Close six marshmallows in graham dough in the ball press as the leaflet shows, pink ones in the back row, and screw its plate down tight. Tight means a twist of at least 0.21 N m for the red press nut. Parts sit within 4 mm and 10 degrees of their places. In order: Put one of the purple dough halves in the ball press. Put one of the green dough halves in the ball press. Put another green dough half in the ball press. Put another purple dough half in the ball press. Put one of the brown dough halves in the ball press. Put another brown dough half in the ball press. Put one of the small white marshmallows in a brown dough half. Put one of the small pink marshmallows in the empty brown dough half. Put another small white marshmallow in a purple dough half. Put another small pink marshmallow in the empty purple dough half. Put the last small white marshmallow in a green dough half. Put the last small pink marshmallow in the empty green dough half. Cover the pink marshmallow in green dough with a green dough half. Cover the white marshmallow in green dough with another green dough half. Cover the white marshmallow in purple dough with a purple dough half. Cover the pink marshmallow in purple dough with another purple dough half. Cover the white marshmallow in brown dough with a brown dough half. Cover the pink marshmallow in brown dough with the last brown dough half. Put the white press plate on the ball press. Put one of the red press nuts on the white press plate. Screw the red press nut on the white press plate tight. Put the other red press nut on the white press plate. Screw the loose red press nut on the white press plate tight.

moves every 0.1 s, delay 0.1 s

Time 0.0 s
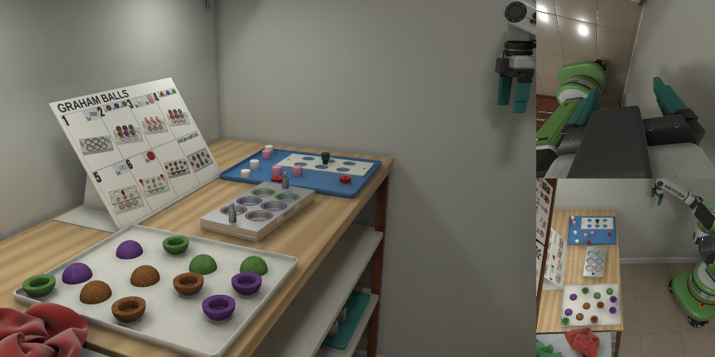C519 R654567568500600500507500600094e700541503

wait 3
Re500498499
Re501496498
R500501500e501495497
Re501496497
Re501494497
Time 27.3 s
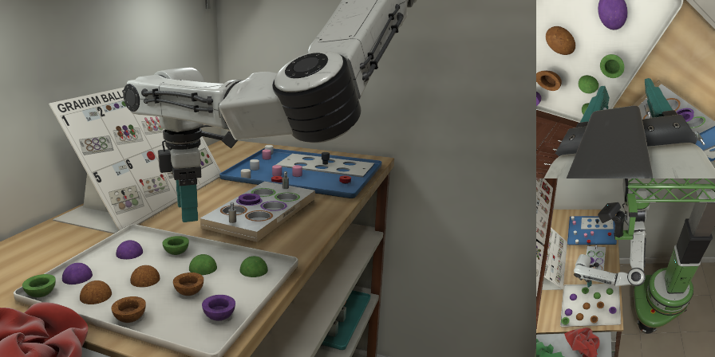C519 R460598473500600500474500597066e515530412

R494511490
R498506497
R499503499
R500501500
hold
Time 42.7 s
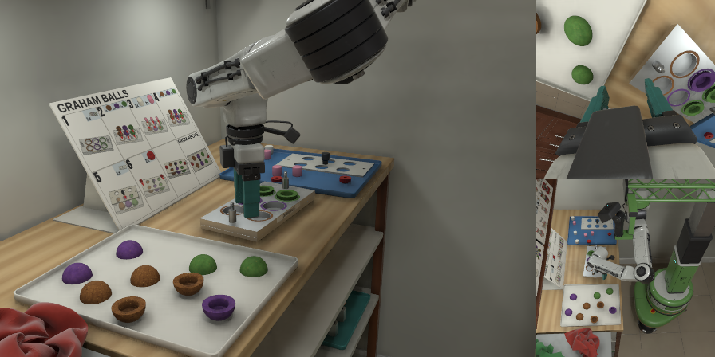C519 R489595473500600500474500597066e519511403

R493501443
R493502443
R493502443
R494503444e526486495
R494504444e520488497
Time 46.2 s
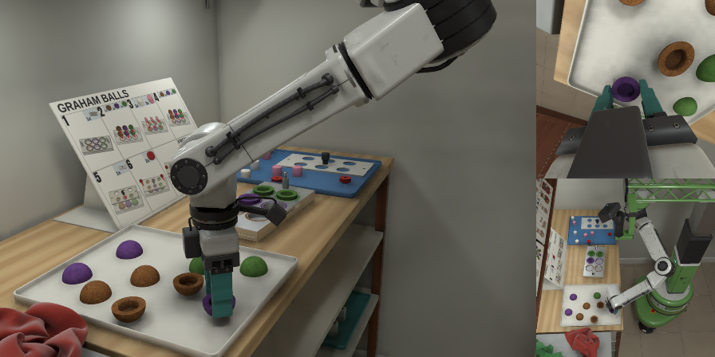C519 R480608415500600500474500597048e546504396

R507484533
R510486545
R511488550e489494500
R511491552
R512493553
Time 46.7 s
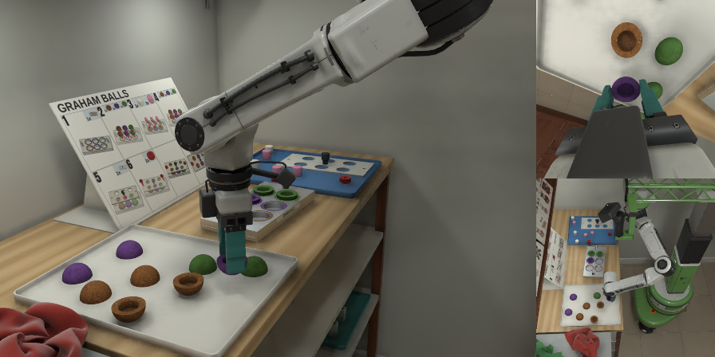C519 R485601436500600499474500597048e544500395

R512494554
R511495553
R511496552
R511497553e467520511
R511498554
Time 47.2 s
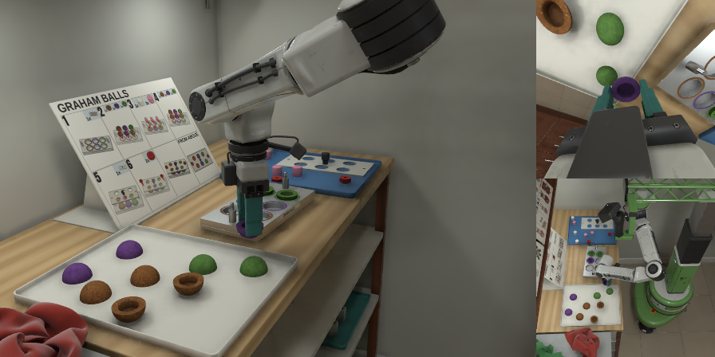C519 R491599464500600500474500597048e533507398

R512500553
R512501553
R511501553
R511503553
R511506552
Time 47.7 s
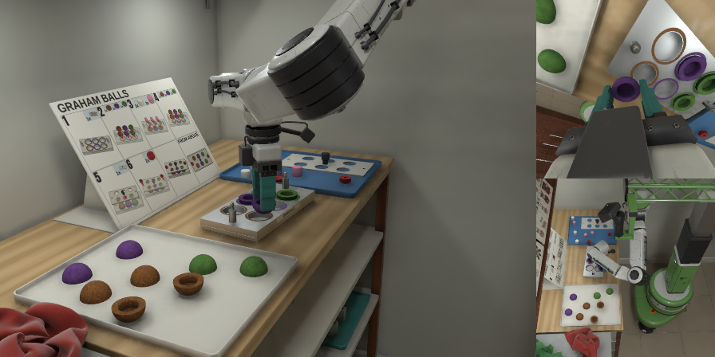C519 R498599492500600500474500597048e514523410

R511509549
R510513543
R506516527e487520526
R503517512
R501512503
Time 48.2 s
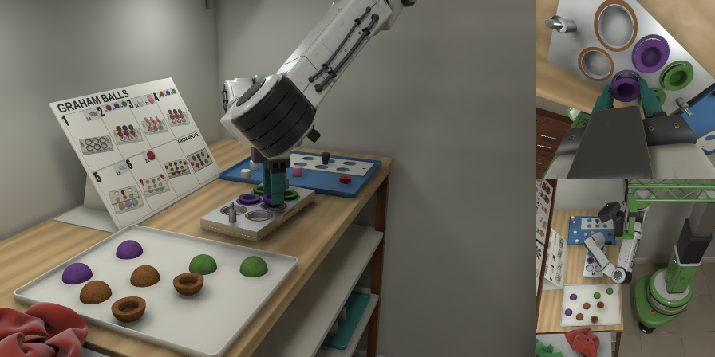C519 R503605512500600499474501597048e501541429

R500506501
hold
hold
hold
R500500499500501500515
R500500499500501500510
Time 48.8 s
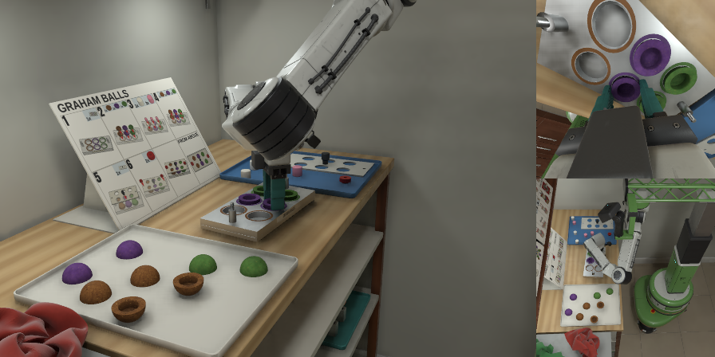C519 R503608513500600500474500597048e501542430

R500500500500500500500
hold
hold
hold
R500496499
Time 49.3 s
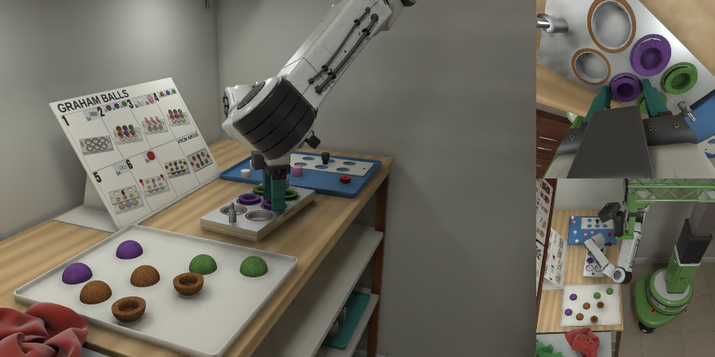C519 R503608512500600500475500597058e501542430

R499489498
R495482491
R490476480
R484475469
R478479461
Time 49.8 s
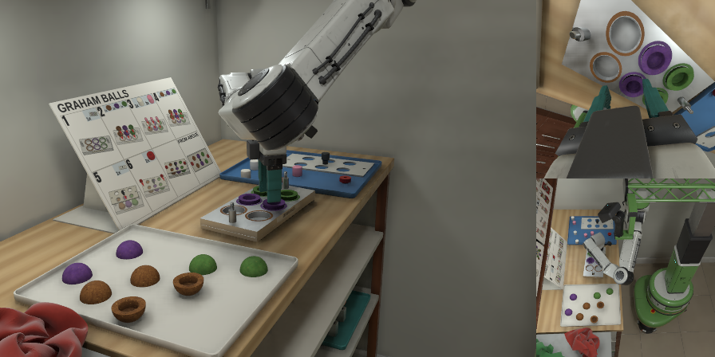C519 R500600507500600500475500597058e502537425

R475485455500500500508
R474489453
R475493452
R474495452e525469477
R474497452
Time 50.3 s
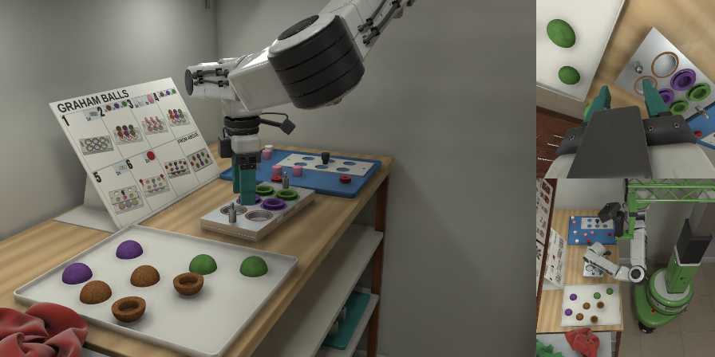C519 R486593483500600500475500597061e514520408

R474498452
R474499452
R474500451
R474502452
R474503452e508492496
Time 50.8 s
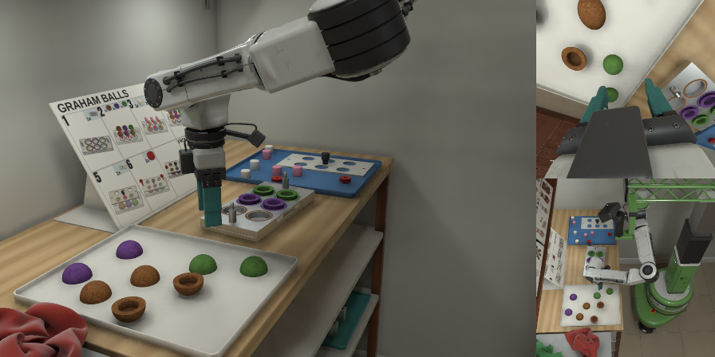C519 R472593457500600500475500597066e525509401

R474504452e504494498
R474505452e502498499
R474506452e498501501
R474507453
R475508455
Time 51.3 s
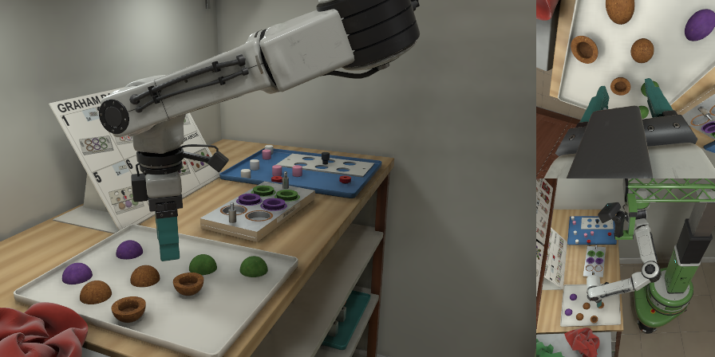C519 R457596432500600500475500597066e527507400

R477511458
R481512465
R487512477
R494510488
R498506496
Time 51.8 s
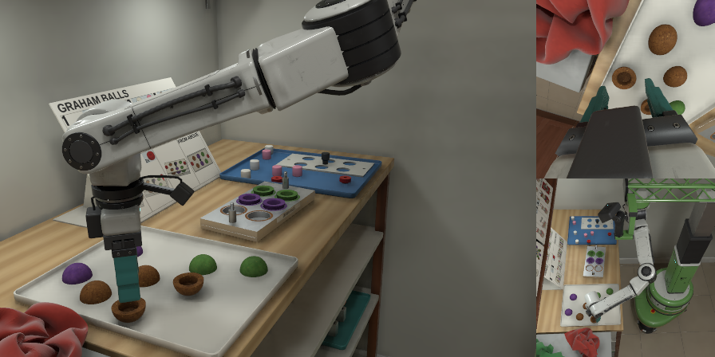C519 R447601414500600500475500597066e523512402

Re497498500
hold
hold
hold
hold
R499506501
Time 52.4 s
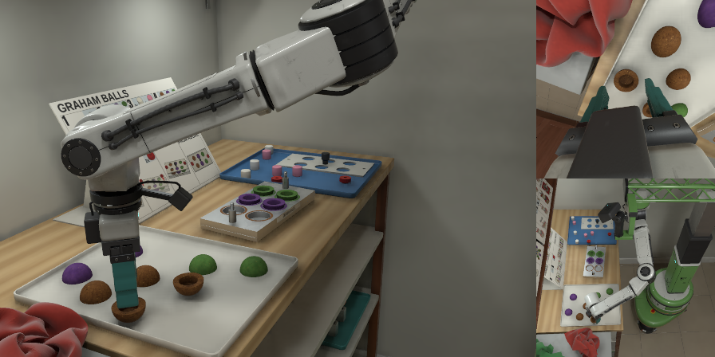C519 R447602414500600500475500597066e523512402

R499513501
R500517501
R500516501500500500479
R500511501
R500505500
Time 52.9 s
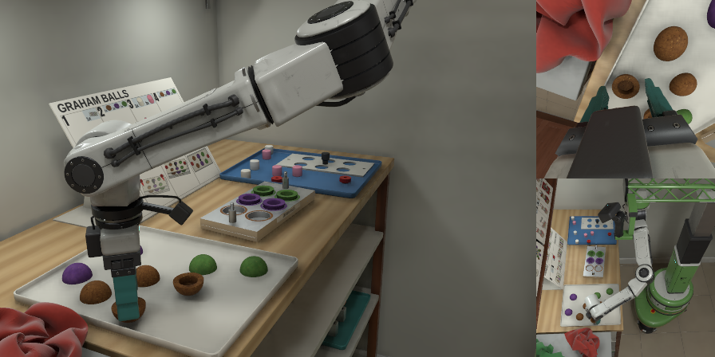C519 R447609414500600500475500597066e522516404

hold
R500500500
hold
hold
hold
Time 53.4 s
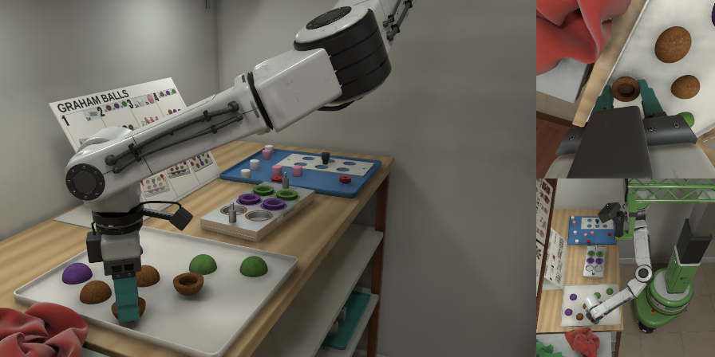C519 R447610414500600500475500597048e521517404

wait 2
R502494504
R504487509
R508481521
R512479534e504484494
R515478544e502483495
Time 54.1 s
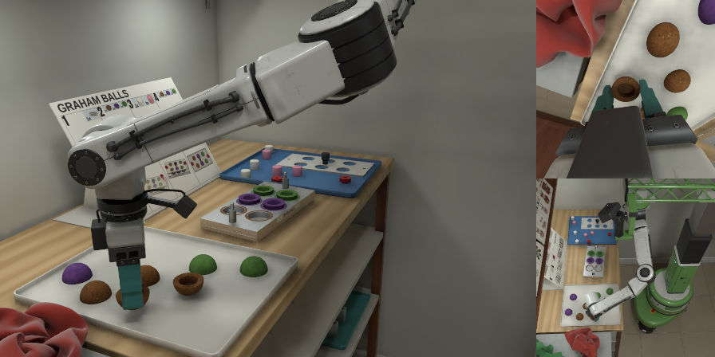C519 R448606419500600500475500597048e523515403

R517480549e500487497
R518482552e497491499
R519483552e493493501
R519484552e489495503
R518486553e485498505
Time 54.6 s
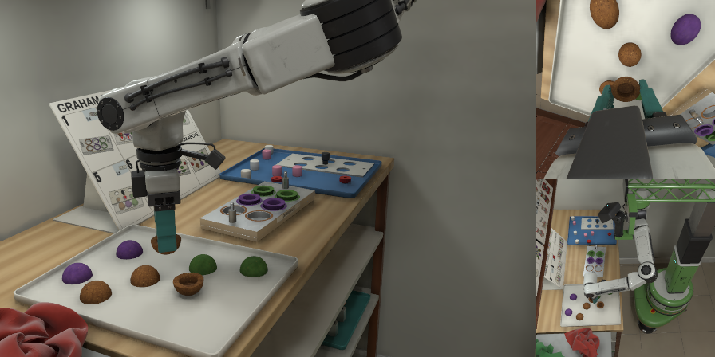C519 R458595444500600500475500597048e523508401

R518488553e482501507
R519490554e478504510
R519492554e474506513
R519495554
R519498554
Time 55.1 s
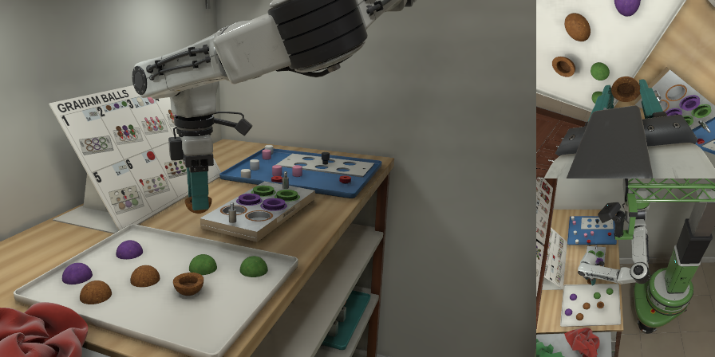C519 R468589472500600500475500597048e512508406

R519502554
R519509553
R517517549e468524533
R514529538
R509537526
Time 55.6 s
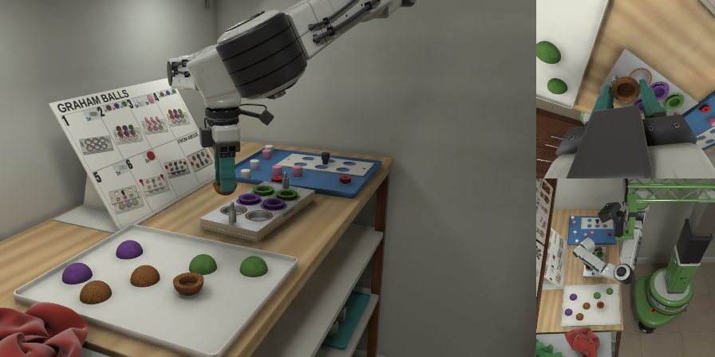C519 R478593500500600500475500597048e496519420

R505533513
R502525504
R500515500
R500506500
R500501500
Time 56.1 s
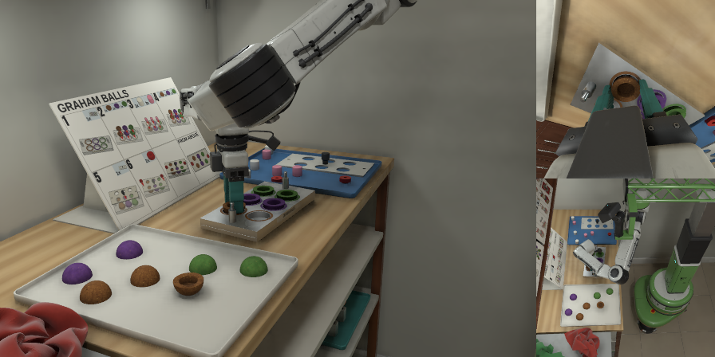C519 R481608507500600500475500597048e494530427

R500500500
hold
hold
R500500500500500500510
hold
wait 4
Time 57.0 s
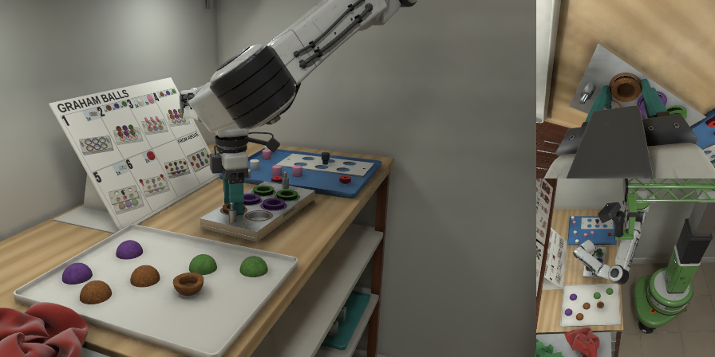C519 R481608507500600500475500597058e494530427

R500496500
R500488500
R500476497
R499464491e498478490
R497462479e506471480
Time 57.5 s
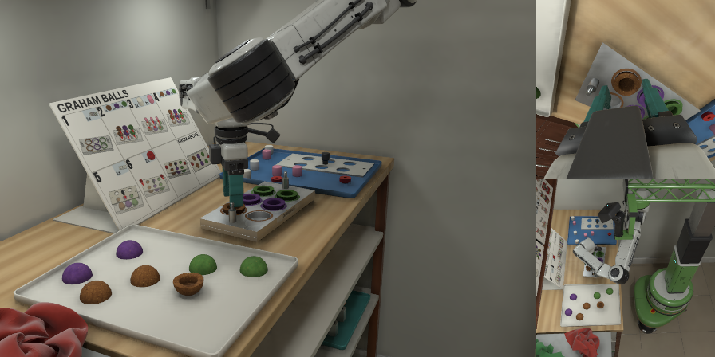C519 R481601506500600500475500597058e494528426

R493469463e520469470
R491479451500500500508e532471465
R491488445e539473465
R491496443
R491501443
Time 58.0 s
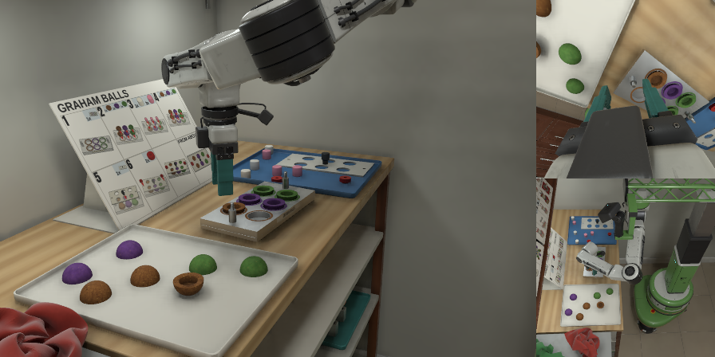C519 R476589483500600500475500597058e505512411

R490505443
R490507443
R491510444e530489488
R491512444
R491514446
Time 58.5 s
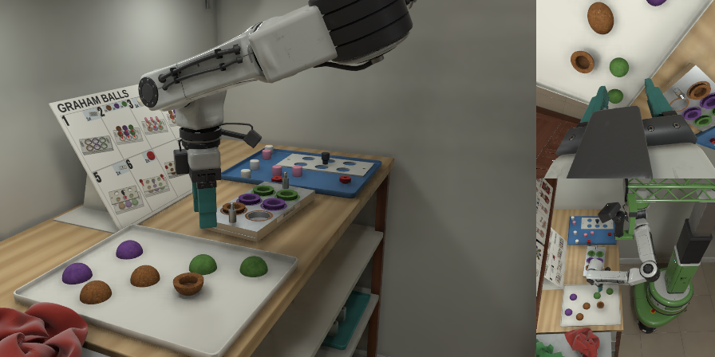C519 R471592453500600500475500597066e525505400

R491517450
R493518460
R495517473
R498513486
R499507495
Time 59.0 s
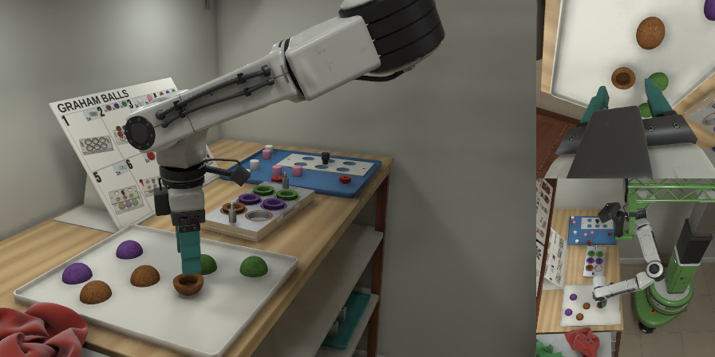C519 R467601432500600500475500597066e534508398

hold
hold
hold
hold
R500506501
R500513501
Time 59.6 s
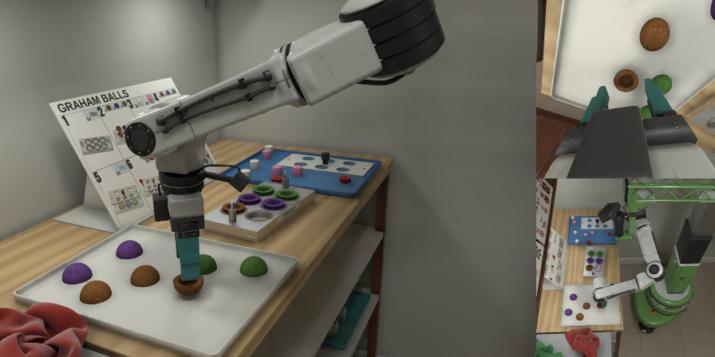C519 R467603432500600500475500597066e534509398

R500517501e495508503
R500517500500499500480
R500511500
R500505500500500500500
hold
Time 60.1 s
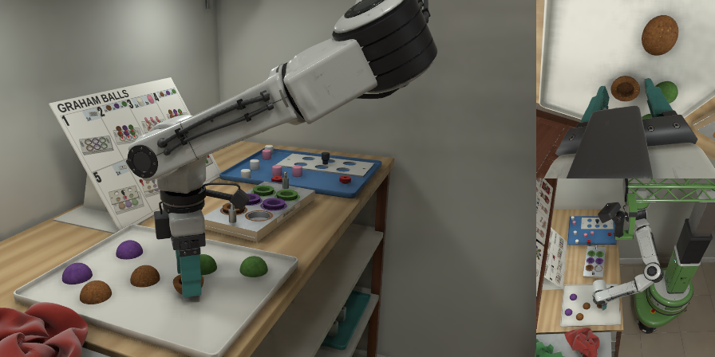C519 R466610432500600500474500597066e533513400

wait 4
R500499500500500500496
hold
R500500500
hold
R500499500
R501493502
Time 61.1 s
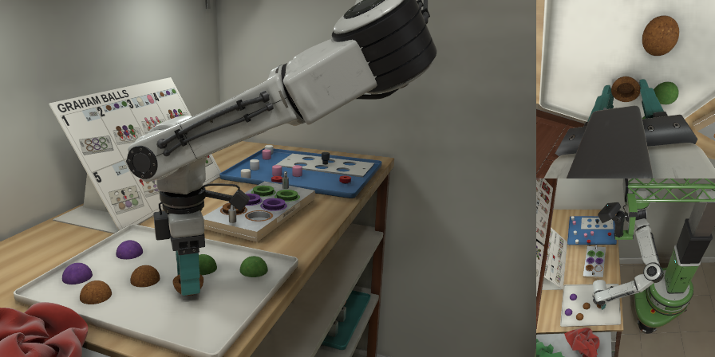C519 R466610432500600500474500597049e532513400

R502487505
R507481515
R512477528
R516476539e496487498
R518479545
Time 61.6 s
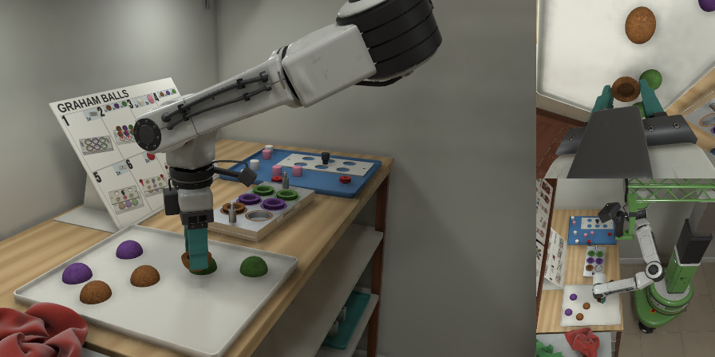C519 R470601440499600500474500597049e533510399

R520483549
R520486550
R520489550
R521491551e474509510
R521495552
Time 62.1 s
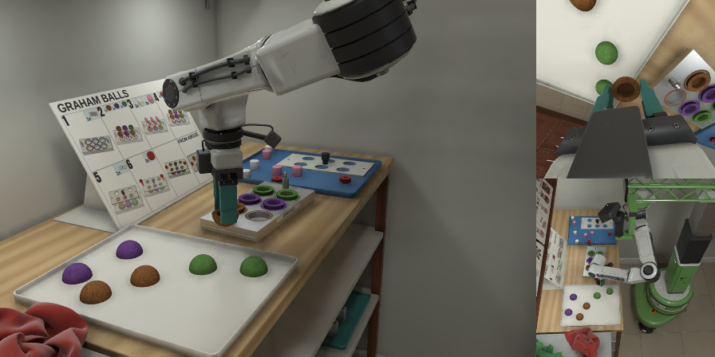C519 R481594466500600500474500597049e527509400

R521499551
R521505551
R520511549
R517521541
R512529531
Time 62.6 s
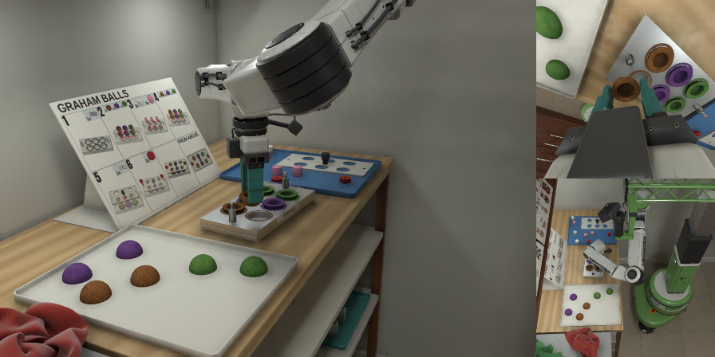C519 R492596492500600500474500597049e510522411

R507529517e492521516
R503523506
R501513500
R500506500
hold
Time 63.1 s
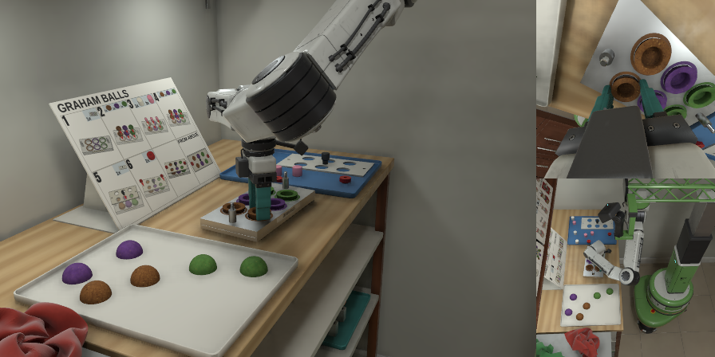C519 R495608499500600500474500597049e507532418

hold
hold
R500500500500500500515
R500500500500500500509
hold
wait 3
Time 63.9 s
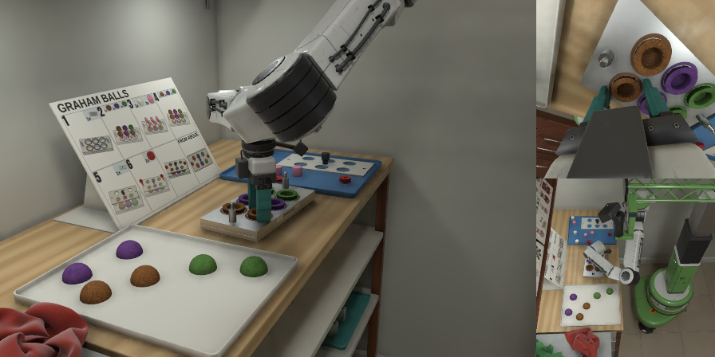C519 R495608499500600500475500597064e507532418

hold
hold
hold
hold
R500496501
R500490502
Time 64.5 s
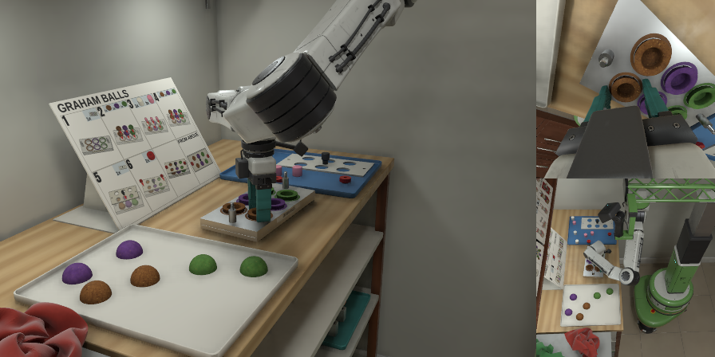C519 R495608499500600500474500597058e507532418

R499486510
R497485525
R494486538
R493489546
R493491550500500500485e466517549
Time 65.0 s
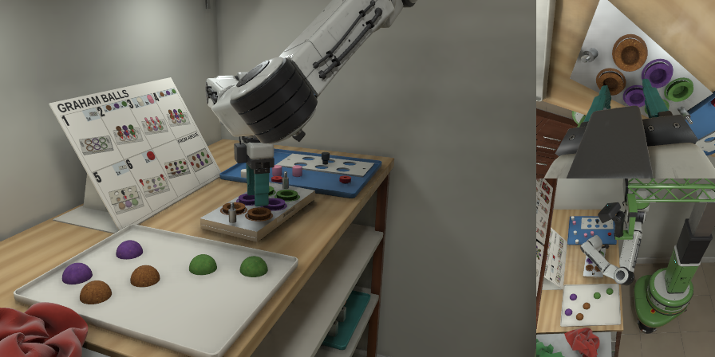C519 R494602508500600500475500597058e500535426

R493493552e468515552
R493494552e473513553
R493495552e477511553
R493496552e479507553
R492497552
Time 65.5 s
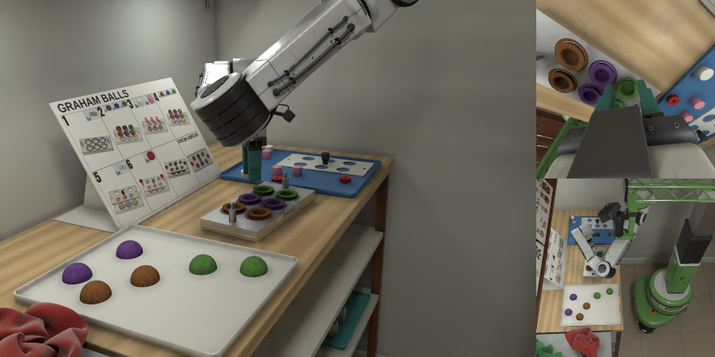C519 R490598535500600500474500597043e484543453

R492498553
R492500553
R493502550e490497549
R493504546
R494506537
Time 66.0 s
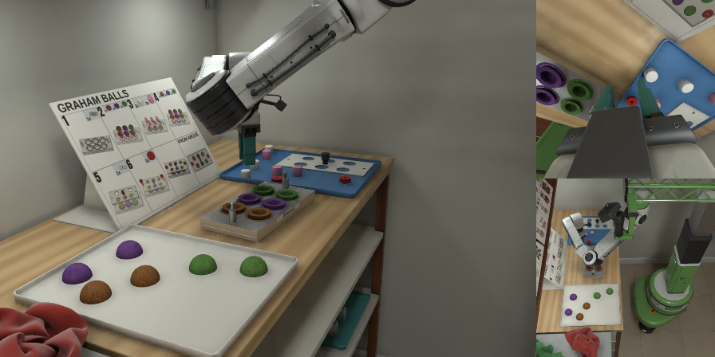C519 R487598563501600499474501597043e477544481

R496509525
R497508513
R498505505
R499502501
hold
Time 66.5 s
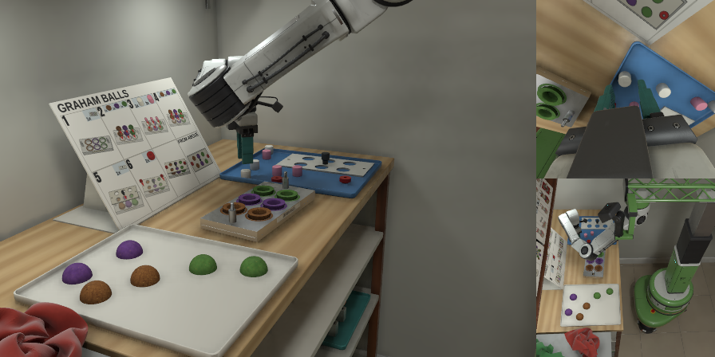C519 R485601575500600500475500597043e477544493

R500500500500500500500
hold
hold
R500507499
R500514498
R501519498
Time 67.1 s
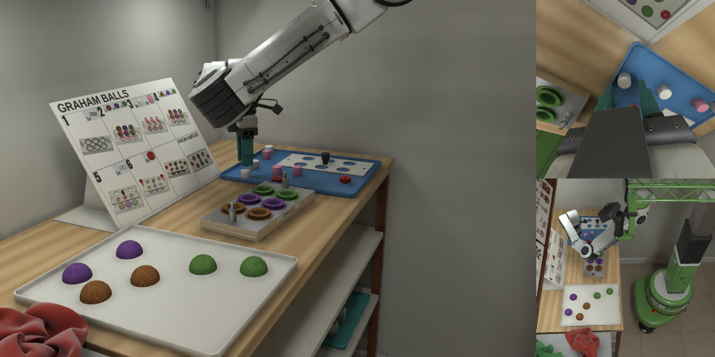C519 R485604575500600500475500597043e478545492

R501519499500500500480
R501513500e502502500
R500505500
hold
hold
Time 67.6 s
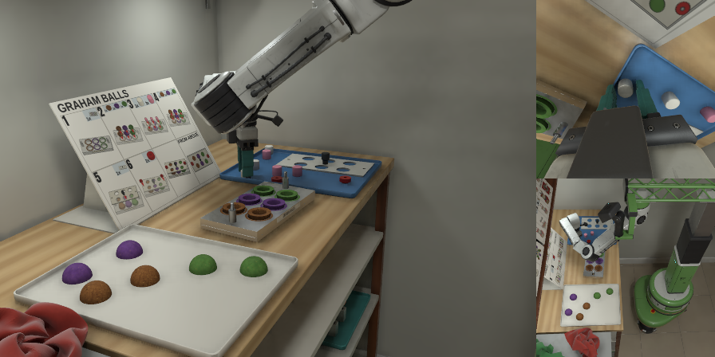C519 R485610574500600500474500597032e479547492

R500500500
hold
hold
R500500500500500500497
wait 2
R500493499
R501487497
R502482484
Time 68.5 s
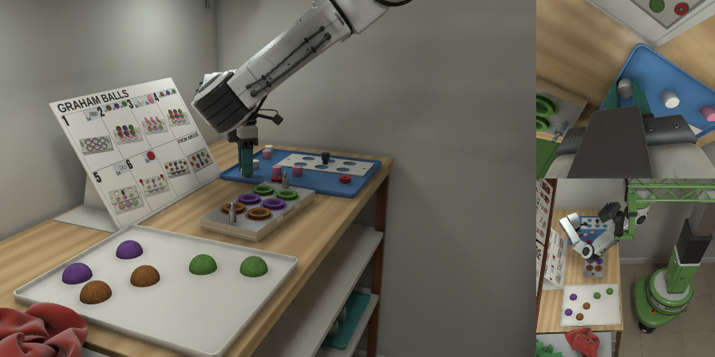C519 R485608574500600500475500597025e479547492

R504482470
R506484457e500498458
R508487450e503497451
R508490446e508496448
R508492446e512495447
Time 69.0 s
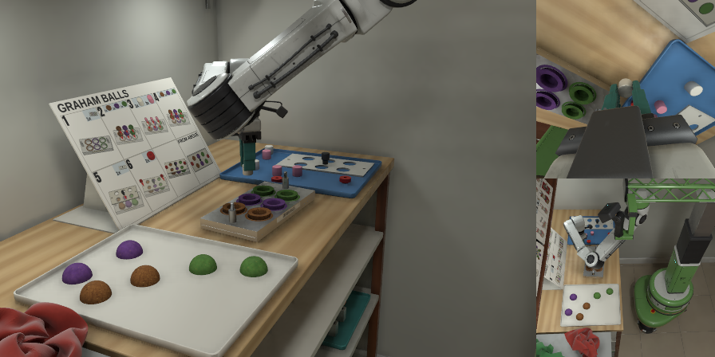C519 R488600555500600500474500597025e479546475

R508494445e515494446
R508495445e518491446
R508496445e522488446
R508498445e525485446
R508500445e529482446
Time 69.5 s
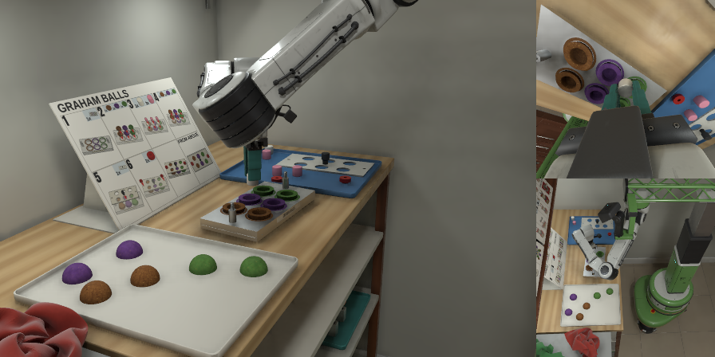C519 R491598526500600500475500597025e487542446

R508502446e533480448
R508507450e535481454
R507513456e533483463
R504516472
R501517487
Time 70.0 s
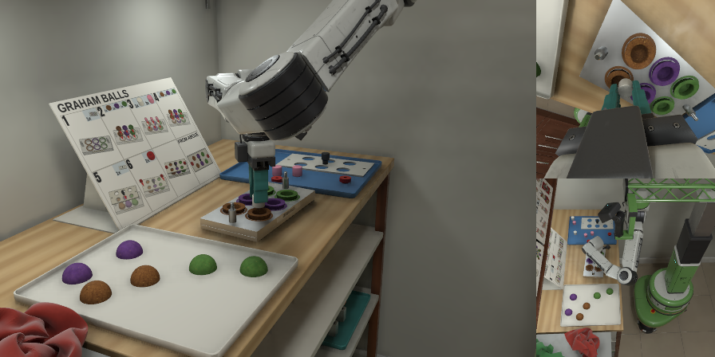C519 R495601500500600500474500597025e504532420

R500512497
R500506499
R500502500
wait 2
R500500500500500500512
hold
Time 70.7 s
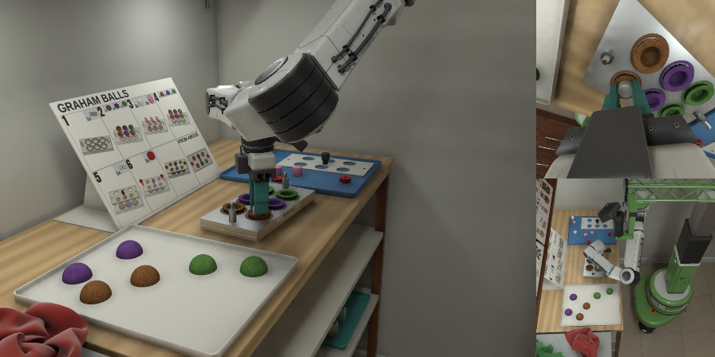C519 R495606499500600500475500597025e508532418

hold
hold
hold
hold
R501496500
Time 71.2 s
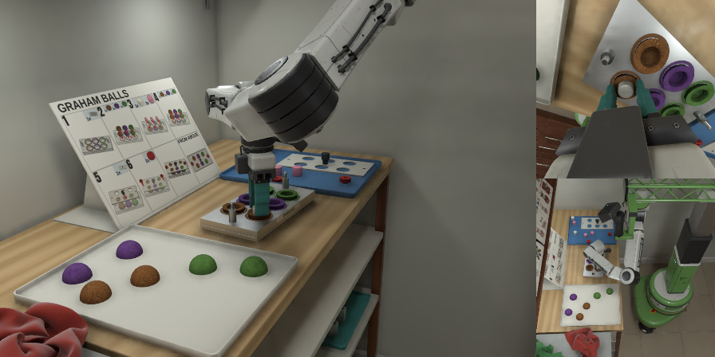C519 R495606499500600500475500597037e508532418

R501488500
R501483510
R503482527
R505485543
R506489552
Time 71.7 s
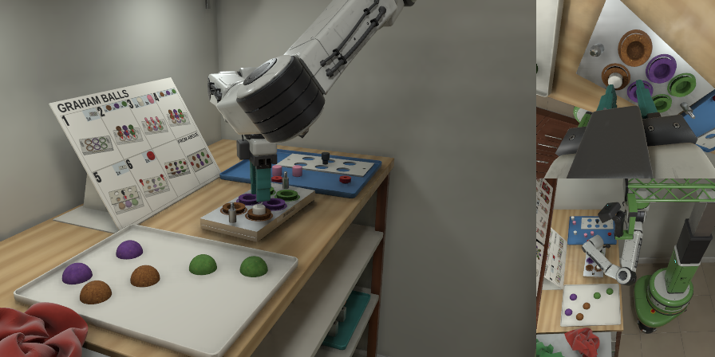C519 R496599506500600500475500597037e504533422

R507493556500500500506e465525556
R507495558e469523560
R507496558e473518562
R508498557e470505563
R507499557e474501563
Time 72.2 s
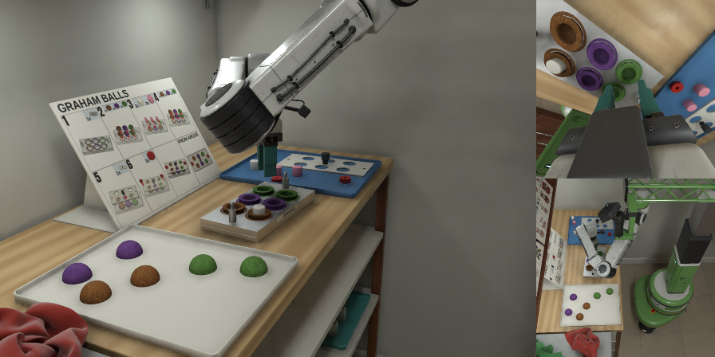C519 R500596536501600500474501597043e487545451

R506500558e483504563
R507501558e492507561
R507502557e496505559
R506504555e499502556
R506506553e502500552
